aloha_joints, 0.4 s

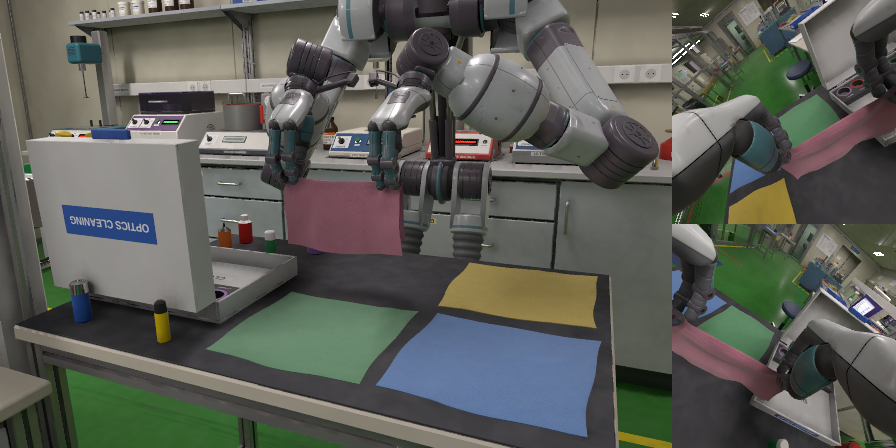R joints 30 22 -23 128 10 -99 32, 590 -134 212, 6 0 -100, 100 0 6, 0, tips 22 50 152, 29 69 154, 6 68 153. L joints 45 32 -46 126 17 -98 54, 592 63 211, 6 -1 -100, -100 1 -6, 0, tips 22 -52 151, 30 -70 154, 6 -68 153. Torso joints 551. Base. Camera 1510 387 377, -88 -41 -25, -42 91 -3
[0.793, 0.551, -0.802, 2.202, 0.301, -1.702, 0.946, 0.00, 0.022, -0.052, 0.151, 0.030, -0.070, 0.154, 0.006, -0.068, 0.153, 0.523, 0.386, -0.398, 2.240, 0.181, -1.736, 0.552, 0.00, 0.022, 0.050, 0.152, 0.029, 0.069, 0.154, 0.006, 0.068, 0.153, 0.551, 0.000, 0.000, 0.000]

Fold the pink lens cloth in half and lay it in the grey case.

[0.847, 0.432, -0.849, 2.121, 0.266, -1.751, 0.951, 0.00, 0.024, -0.070, 0.144, 0.029, -0.055, 0.148, 0.006, -0.064, 0.151, 0.514, 0.447, -0.301, 2.208, 0.279, -1.701, 0.502, 0.00, 0.025, 0.070, 0.143, 0.029, 0.054, 0.148, 0.006, 0.063, 0.151, 0.551, 0.000, 0.000, 0.000]
